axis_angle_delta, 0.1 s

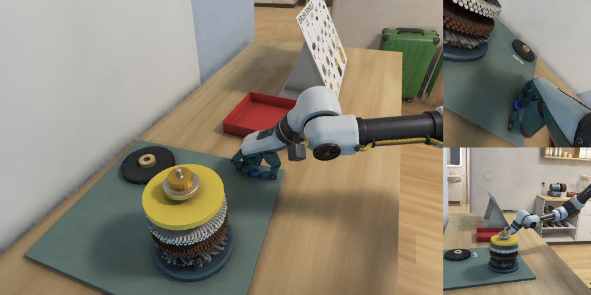R 445 -534 783, 5 -3 -100, 94 -34 6, 15, tips 17 26 106, 17 68 108, 6 44 64, -10 43 57, -22 41 52. Base. Camera 484 -57 1250, 6 -78 -62, -100 -2 -6

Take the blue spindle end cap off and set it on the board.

position: 0.0 0.0 1.4; rotation: 0.09 0.18 -0.98 0.3; gripper: 4.5; thumb: -0.3 -2.3 0.8; index: -0.3 1.6 0.5; middle: 0.0 -0.1 0.7; ring: 0.0 -0.3 0.6; little: 0.1 -0.2 0.5
base: 0.0 0.0 0.0
